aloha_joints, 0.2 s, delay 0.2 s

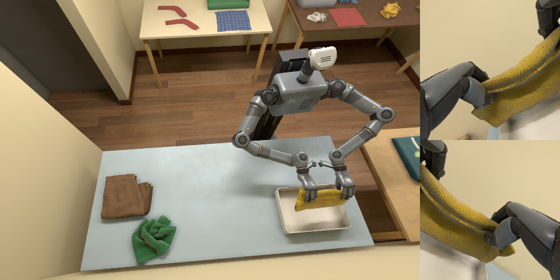R joints 53 52 -73 109 -19 -71 99, 661 -85 213, 70 -4 -71, 71 -4 70, 6, tips 17 36 123, 24 58 124, 6 59 124, -13 53 121. L joints 72 61 -94 109 -15 -62 116, 675 94 213, 69 -3 -72, -72 3 -69, 5, tips 18 -37 122, 25 -59 124, 6 -60 124, -13 -55 121. Torso joints 647. Base. Camera 807 -653 1329, -46 7 -88, 15 99 0
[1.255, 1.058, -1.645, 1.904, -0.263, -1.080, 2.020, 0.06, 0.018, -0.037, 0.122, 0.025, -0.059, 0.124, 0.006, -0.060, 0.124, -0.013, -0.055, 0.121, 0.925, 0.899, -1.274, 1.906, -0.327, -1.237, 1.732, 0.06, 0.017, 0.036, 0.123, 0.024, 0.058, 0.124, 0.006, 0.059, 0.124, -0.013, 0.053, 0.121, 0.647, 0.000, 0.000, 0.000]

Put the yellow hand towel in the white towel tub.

[1.250, 1.027, -1.641, 1.855, -0.268, -1.062, 2.026, 0.00, 0.017, -0.043, 0.120, 0.025, -0.055, 0.123, 0.006, -0.058, 0.123, -0.013, -0.055, 0.121, 0.923, 0.890, -1.274, 1.865, -0.335, -1.205, 1.743, 0.00, 0.018, 0.043, 0.121, 0.024, 0.052, 0.122, 0.006, 0.056, 0.123, -0.013, 0.053, 0.121, 0.647, 0.000, 0.000, -0.001]
